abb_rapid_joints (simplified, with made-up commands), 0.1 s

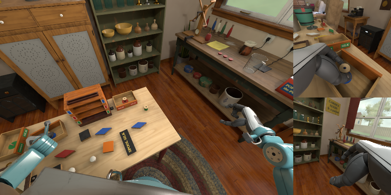R joints -14 25 14 125 35 -40 30, 452 -309 202, 51 43 -74, 85 -35 38, 41, tips 15 8 124, 15 85 125, 6 43 74. L joints -29 37 10 103 -18 -67 150, 277 597 41, 59 28 -76, 43 -90 0, 13, tips 15 -25 124, 16 -63 126, 7 -45 63. Torso joints 379. Base. Camera 121 12 651, 64 10 -76, 15 -99 0
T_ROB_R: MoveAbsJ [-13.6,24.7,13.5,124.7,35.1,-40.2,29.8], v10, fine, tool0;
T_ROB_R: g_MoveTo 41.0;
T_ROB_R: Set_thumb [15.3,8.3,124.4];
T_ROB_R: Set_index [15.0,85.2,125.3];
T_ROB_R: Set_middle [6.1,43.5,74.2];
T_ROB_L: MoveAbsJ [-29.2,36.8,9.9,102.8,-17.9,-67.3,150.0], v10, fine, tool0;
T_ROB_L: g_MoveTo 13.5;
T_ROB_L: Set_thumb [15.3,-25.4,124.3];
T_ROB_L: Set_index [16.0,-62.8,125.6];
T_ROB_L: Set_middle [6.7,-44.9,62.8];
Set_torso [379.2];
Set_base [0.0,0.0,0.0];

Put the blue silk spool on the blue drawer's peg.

T_ROB_R: g_MoveTo 41.5;
T_ROB_R: Set_thumb [15.3,8.1,124.3];
T_ROB_R: Set_index [15.1,85.7,125.2];
T_ROB_R: Set_middle [6.1,43.7,74.7];
T_ROB_L: MoveAbsJ [-28.5,36.3,9.4,101.4,-18.6,-66.5,150.3], v60, fine, tool0;
T_ROB_L: g_MoveTo 0.0;
T_ROB_L: Set_thumb [16.3,-35.8,122.1];
T_ROB_L: Set_index [17.4,-52.0,122.4];
T_ROB_L: Set_middle [6.7,-45.0,62.8];
Set_base [-0.2,0.0,0.0];
